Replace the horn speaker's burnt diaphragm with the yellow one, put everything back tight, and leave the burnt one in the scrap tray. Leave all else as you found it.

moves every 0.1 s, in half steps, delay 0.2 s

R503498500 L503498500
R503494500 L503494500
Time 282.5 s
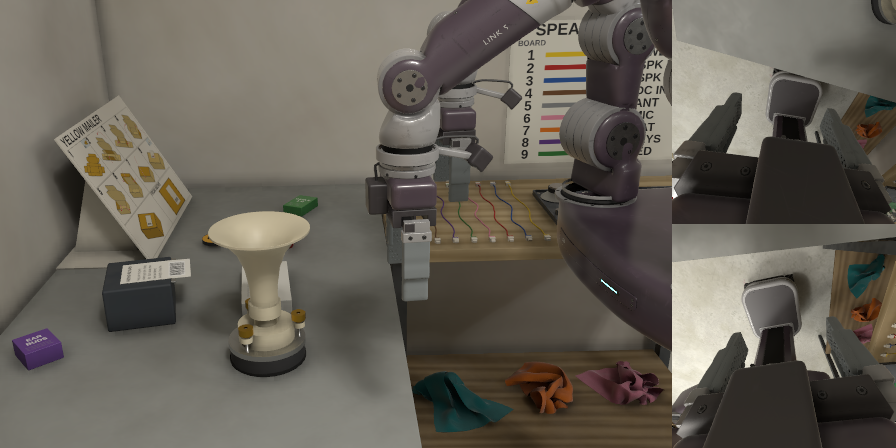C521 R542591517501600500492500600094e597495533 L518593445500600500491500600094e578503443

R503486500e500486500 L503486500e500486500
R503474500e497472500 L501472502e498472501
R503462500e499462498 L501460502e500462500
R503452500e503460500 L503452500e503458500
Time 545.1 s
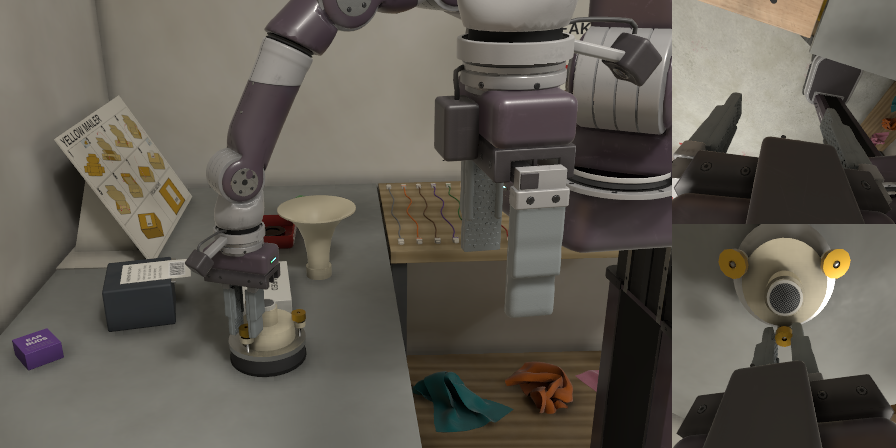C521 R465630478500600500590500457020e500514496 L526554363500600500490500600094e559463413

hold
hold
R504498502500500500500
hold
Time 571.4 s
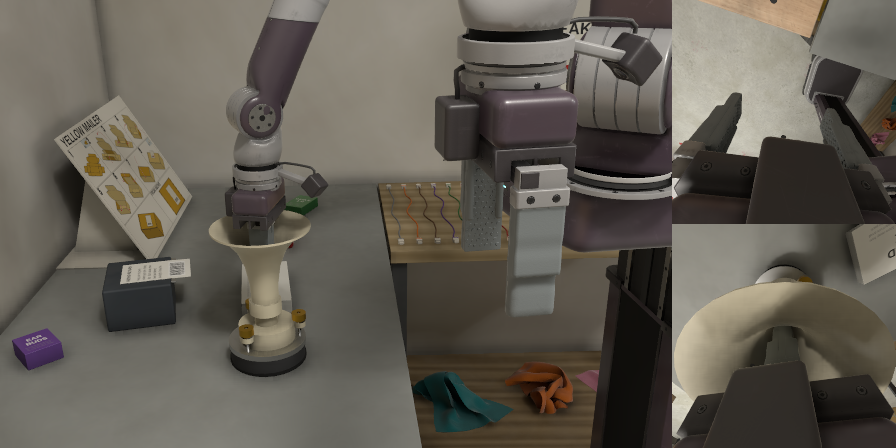C521 R471611488500600500511500599000e507495504 L526554363500600500490500600094e559464413

R503498503501384502500
R501498502501384502500
R501498502501384502500
R501498502501384502500
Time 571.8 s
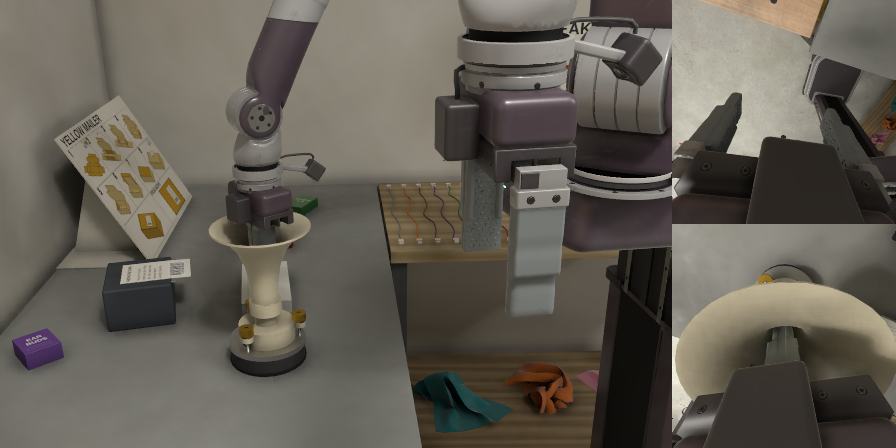C521 R471611489500600500438500578000e507495504 L526554363500600500490500600094e559464413

R503498503501386502500
R503500503500386500500
R501500502500384500500
R501498502501384502500
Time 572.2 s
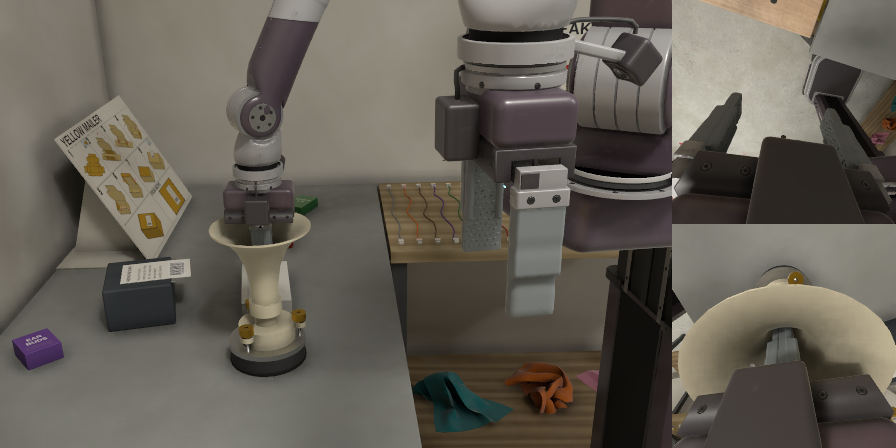C521 R471611489500600500400500490000e507495504 L526554363500600500490500600094e559464413

R501500502501386502500
R501504502501384502500
R501506502501384502500
R503506503500402500530
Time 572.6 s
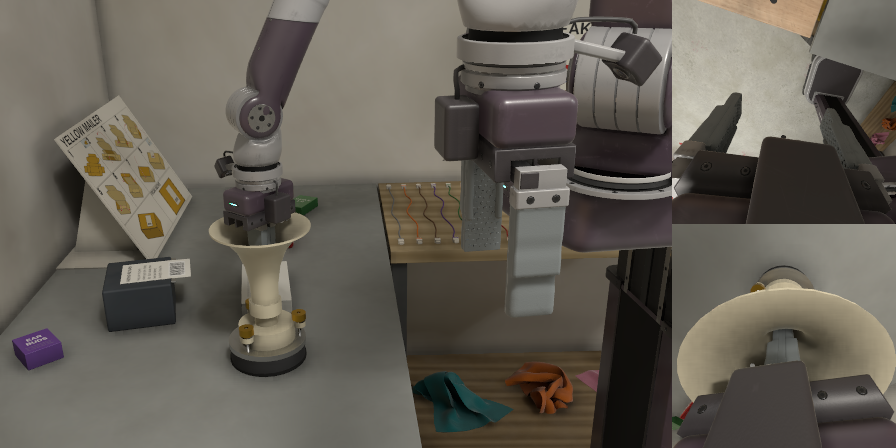C521 R471611489500600500436500423000e507495504 L526554363500600500490500600094e559464413

R503504503500484500500
R501500502498570501500
R503500500498610501500
R501500502497618500500
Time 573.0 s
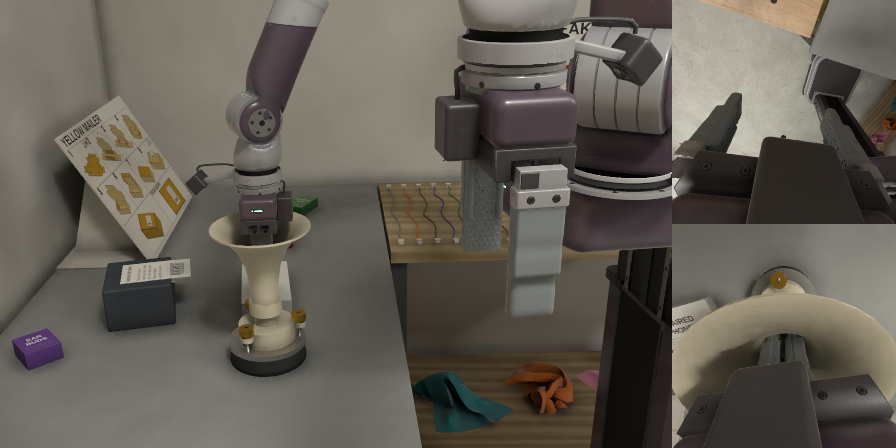C521 R471613489500600500498500400011e506496504 L526554363500600500490500600094e559463413

R503500503497616500500
R504500502497614500500
R504500502497616500500
R504500502497616500500
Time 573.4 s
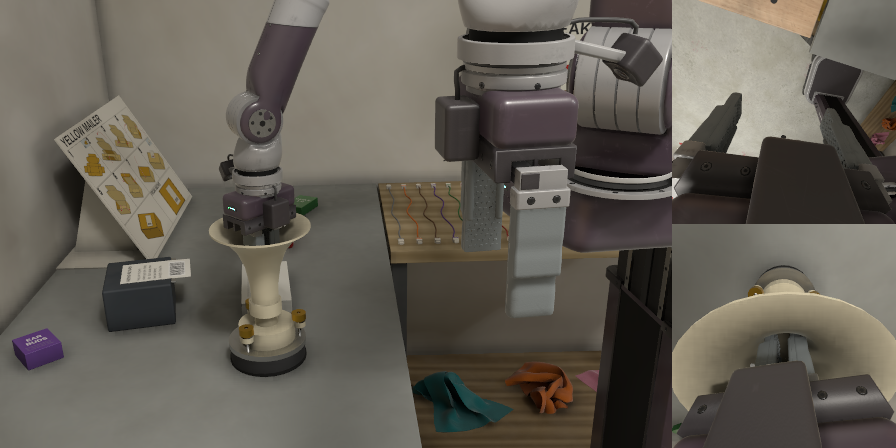C521 R471613489500600500430500428014e506496504 L526554363500600500490500600094e559464413

R504500502497614500500
R504500502497614500500
R504500502497614500500
R504500502496614501500
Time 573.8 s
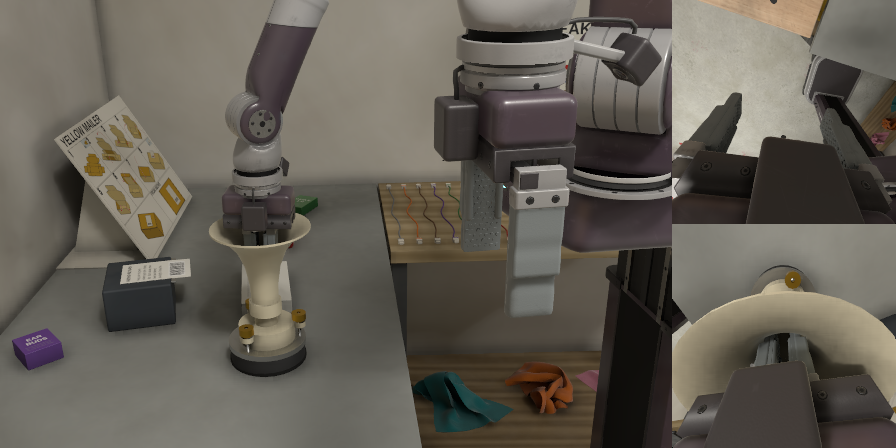C521 R471613488500600501402500520015e506496503 L526554363500600500490500600094e559463413

R504500502496616501500
R504500502496616501500
R506500501496614501500
R506500501496614501500
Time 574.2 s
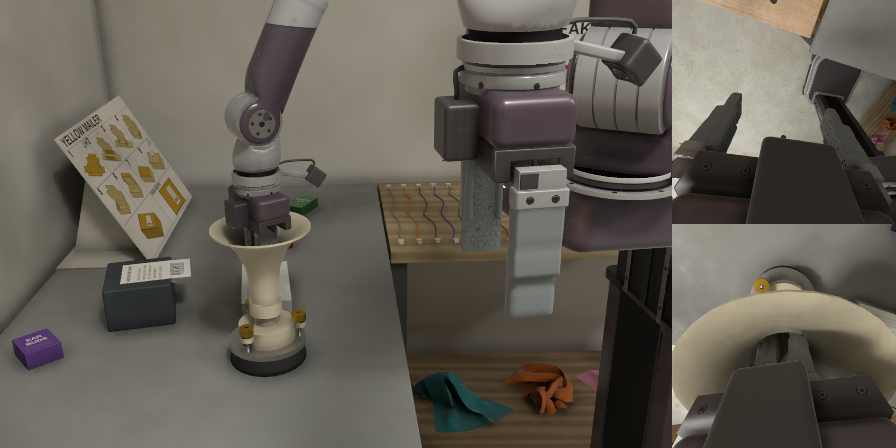C521 R471613489500600501453499588015e506497503 L526554363500600500490500600094e559463413

R506500501496614501500
R506500501496614501500
R506500501496616501500
R506500501497616503500
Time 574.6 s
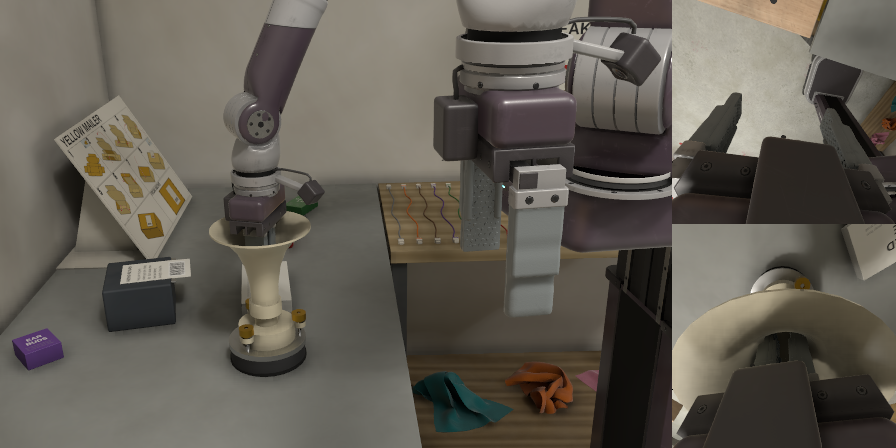C521 R471613489501600502528498596015e506497503 L526554363500600500490500600094e559463413

R506500501497614503500
R503500500495614504500
R503500500497614503500
R503500500497614503500
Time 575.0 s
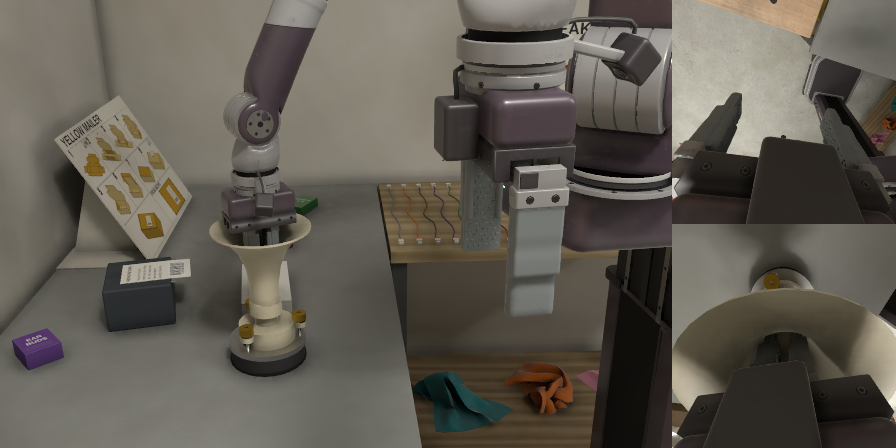C521 R471613489501600501596499528015e506497503 L526554363500600500490500600094e559463413

R503500500498614504500
R503500500498606504500
R503500500498566504500
hold
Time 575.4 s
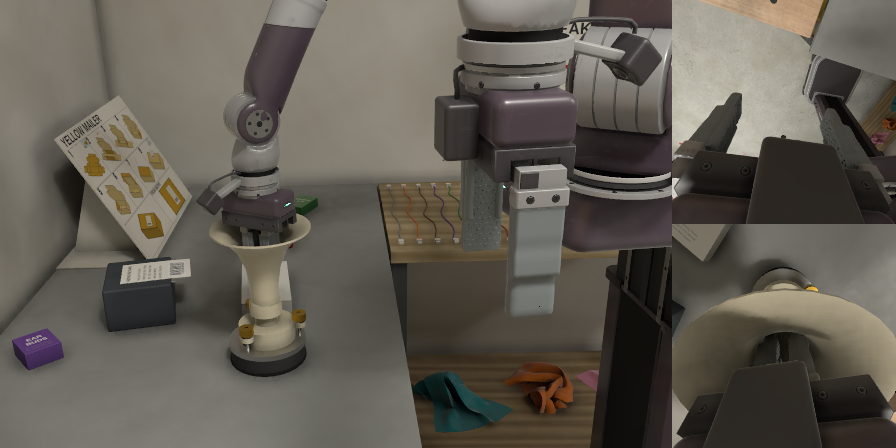C521 R471613489501600501583499444016e506497504 L526554363500600500490500600094e559463413

R503500500500502503500
hold
hold
R503496500500450503485
R503492500500400503500
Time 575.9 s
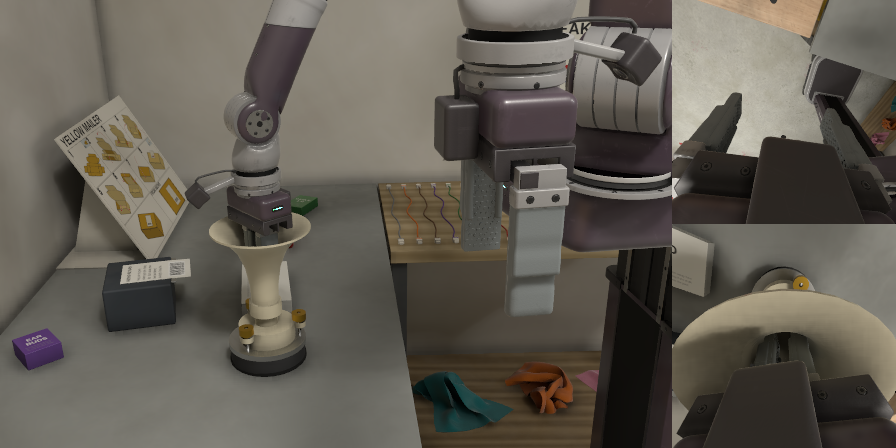C521 R471613489501600500562500422016e506497504 L526554363500600500490500600094e559463413

R503490500500384503500
R501490502500384503500
R500494503498384501500
R503498503500384500500
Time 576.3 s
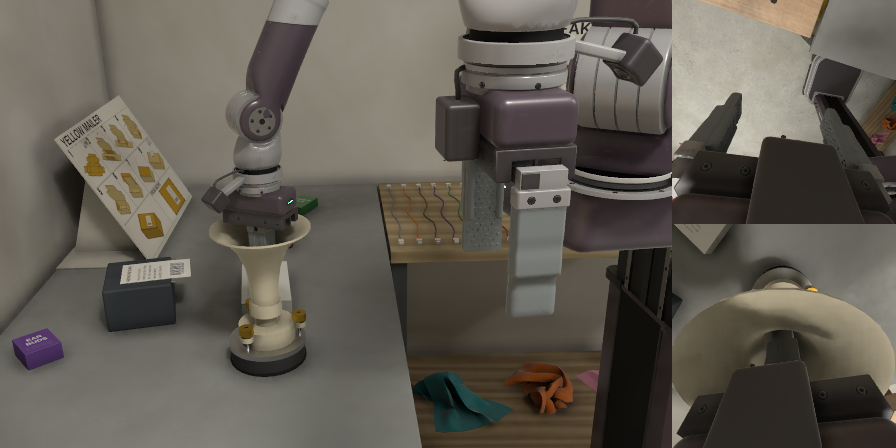C521 R471612488500600500595500470000e506496504 L526554363500600500490500600094e559464413

R503500503501384502500
R501498502501384502500
R501498502502386499500
R503498503502386499500
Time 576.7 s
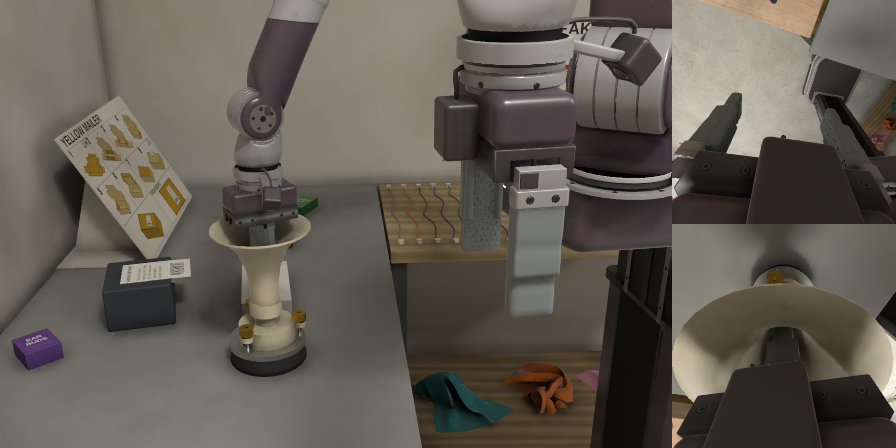C521 R471612489500600500583500555000e507495504 L526554363500600500490500600094e559464413

R503498503500384500500
R501498502501384502500
R501500502501384502500
R501500502500386500500
